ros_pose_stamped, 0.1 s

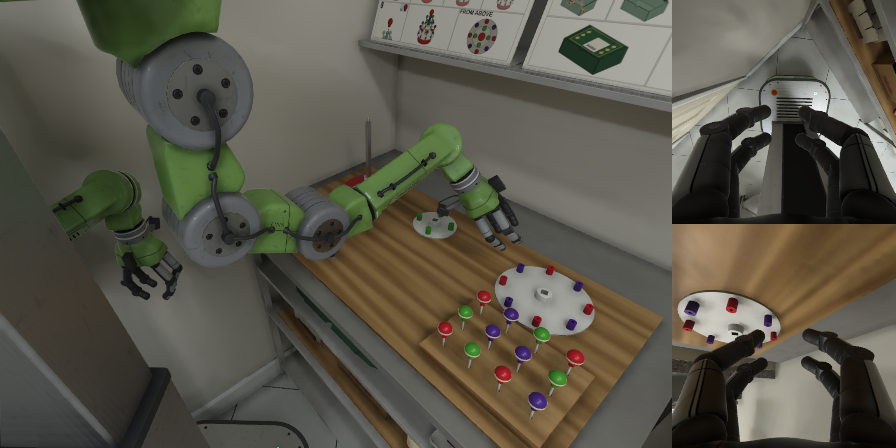R 334 -695 94, -11 -63 -77, 98 -18 0, 41, tips 19 -29 147, 18 29 147, -18 29 147, -18 -28 146. L 241 69 25, 0 0 -100, 0 -100 0, 29, tips 18 23 147, 18 -22 146, -18 -22 146, -18 22 146. Base. Camera -320 -386 619, 80 7 -60, 5 -100 -6
right_pose: {position: {x: 0.3341, y: -0.6946, z: 0.0941}, orientation: {x: 0.724, y: 0.601, z: -0.259, w: 0.218}}
right_gripper: {position: 0.0413}
right_thumb: {thumb_x: 0.0186, thumb_y: -0.0286, thumb_z: 0.1469}
right_index: {index_x: 0.0184, index_y: 0.0287, index_z: 0.1468}
right_middle: {middle_x: -0.0184, middle_y: 0.0286, middle_z: 0.1465}
right_ring: {ring_x: -0.0184, ring_y: -0.0285, ring_z: 0.1462}
left_pose: {position: {x: 0.2413, y: 0.0693, z: 0.0250}, orientation: {x: -1.000, y: 0.001, z: 0.000, w: 0.001}}
left_gripper: {position: 0.0292}
left_thumb: {thumb_x: 0.0184, thumb_y: 0.0228, thumb_z: 0.1466}
left_index: {index_x: 0.0184, index_y: -0.0225, index_z: 0.1463}
left_middle: {middle_x: -0.0184, middle_y: -0.0225, middle_z: 0.1463}
left_ring: {ring_x: -0.0184, ring_y: 0.0225, ring_z: 0.1463}
base: {forward: 0.0000, left: 0.0000, turn_left: 0.000}

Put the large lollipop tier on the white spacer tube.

right_pose: {position: {x: 0.2881, y: -0.7242, z: 0.0931}, orientation: {x: 0.741, y: 0.578, z: -0.268, w: 0.212}}
right_gripper: {position: 0.0410}
right_thumb: {thumb_x: 0.0186, thumb_y: -0.0287, thumb_z: 0.1469}
right_index: {index_x: 0.0184, index_y: 0.0283, index_z: 0.1467}
right_middle: {middle_x: -0.0184, middle_y: 0.0285, middle_z: 0.1466}
right_ring: {ring_x: -0.0184, ring_y: -0.0286, ring_z: 0.1463}
left_pose: {position: {x: 0.2414, y: 0.0695, z: 0.0250}, orientation: {x: -1.000, y: 0.001, z: 0.000, w: 0.001}}
left_gripper: {position: 0.0293}
left_thumb: {thumb_x: 0.0184, thumb_y: 0.0234, thumb_z: 0.1469}
left_index: {index_x: 0.0184, index_y: -0.0226, index_z: 0.1470}
left_middle: {middle_x: -0.0184, middle_y: -0.0226, middle_z: 0.1470}
left_ring: {ring_x: -0.0184, ring_y: 0.0226, ring_z: 0.1470}
